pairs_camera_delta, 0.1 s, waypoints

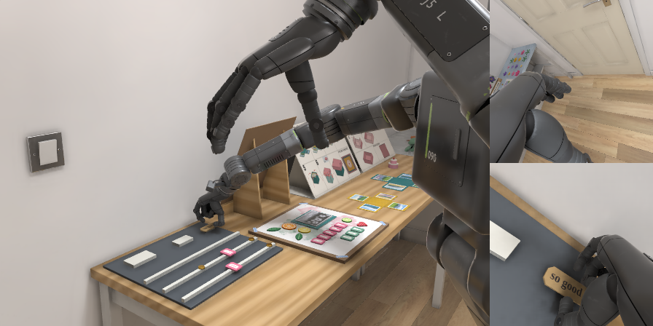R -112 199 1466, 1 97 25, -80 -15 59, 24, tips 17 20 107, 16 74 108, 7 44 74, -10 40 66, -22 39 59. L 29 -27 528, 0 96 27, 100 -1 4, 96, tips 15 12 123, 21 -106 124, 4 -106 125, -13 -107 122, -28 -104 102. Base. Camera 609, 0 -96 -27

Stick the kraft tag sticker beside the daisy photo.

R: position x=-1 y=+5 z=+3 rotation rx=+0.3 ry=-0.1 rz=+0.1 grip=+1 thumb thumb_x=+0 thumb_y=-1 thumb_z=+0 index index_x=+0 index_y=+0 index_z=+0 middle middle_x=+0 middle_y=+0 middle_z=+0 ring ring_x=+0 ring_y=+1 ring_z=-1 little little_x=+0 little_y=+0 little_z=+0 | L: position x=+1 y=+0 z=+0 rotation rx=+0.1 ry=+0.1 rz=-0.1 | base forward=+0 left=+0 turn_left=+0.0
